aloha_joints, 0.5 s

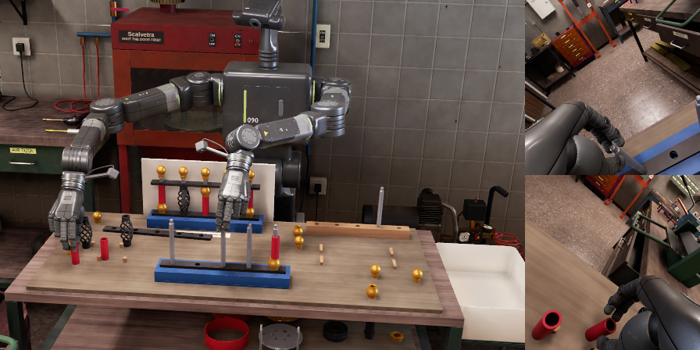R joints 78 54 -83 59 81 -43 6, 635 -463 951, 5 0 -100, 100 0 5, 27, tips 15 26 125, 23 68 125, 6 67 126, -10 41 66, -21 40 59. L joints 92 -2 -93 48 60 -60 63, 673 -66 1044, 9 -10 -99, -100 -2 -9, 8, tips 14 -34 125, 24 -57 127, 5 -57 125, -10 -43 56, -22 -42 51. Torso joints 343. Base. Camera 2189 118 1755, -93 -6 -35, -7 100 3
[1.614, -0.037, -1.626, 0.845, 1.055, -1.046, 1.096, 0.08, 0.014, -0.034, 0.125, 0.024, -0.057, 0.127, 0.005, -0.057, 0.125, -0.010, -0.043, 0.056, -0.022, -0.042, 0.051, 1.354, 0.947, -1.441, 1.023, 1.417, -0.755, 0.105, 0.28, 0.015, 0.026, 0.125, 0.023, 0.068, 0.125, 0.006, 0.067, 0.126, -0.010, 0.041, 0.066, -0.021, 0.040, 0.059, 0.343, 0.000, 0.000, 0.000]

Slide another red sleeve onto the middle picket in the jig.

[1.682, 0.093, -1.597, 0.939, 1.114, -1.100, 1.029, 0.63, 0.015, -0.009, 0.124, 0.023, -0.084, 0.125, 0.006, -0.085, 0.125, -0.010, -0.040, 0.064, -0.021, -0.040, 0.057, 1.345, 0.942, -1.440, 1.017, 1.415, -0.745, 0.104, 0.00, 0.015, 0.034, 0.125, 0.024, 0.059, 0.125, 0.006, 0.058, 0.125, -0.010, 0.041, 0.065, -0.021, 0.040, 0.059, 0.343, 0.000, 0.000, 0.000]
